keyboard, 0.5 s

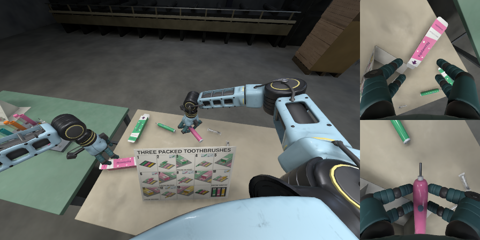R 56 577 407, 0 100 2, 83 -2 55, 20, tips 19 -17 108, 19 19 108, -19 19 109, -19 -18 108. L -321 521 233, 10 99 6, -63 2 77, 65, tips 19 40 131, 19 -41 132, -19 -38 131, -19 41 131. Base. Head -20 50. Camera 1564, 0 77 64, 100 0 0

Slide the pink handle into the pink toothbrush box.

R> a19 r85 s32 e39 x15 L> d4 f67 w13 i1 e22 l2 z2 index 0 2 0 middle 0 -2 0
